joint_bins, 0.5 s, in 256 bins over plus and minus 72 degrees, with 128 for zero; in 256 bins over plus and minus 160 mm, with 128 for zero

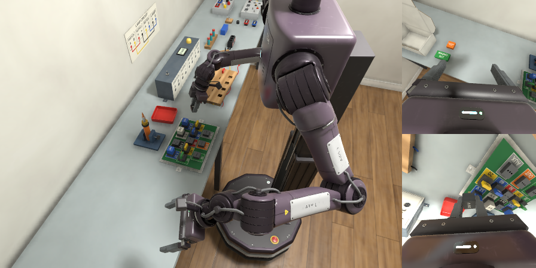R joints -17 23 -2 108 -52 -59 42, 390 -223 103, 29 11 -95, -36 93 -1, 27. L joints -34 25 53 126 -65 -26 -121, 397 455 322, 75 2 -66, 4 -100 1, 110. Torso joints 919. Base. Camera 269 721 1051, 6 -63 -77, -100 -6 -3

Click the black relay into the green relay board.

162 122 107 103 102 132 104 36 128 128 128 128 128 128 128 255 128 128 128 128
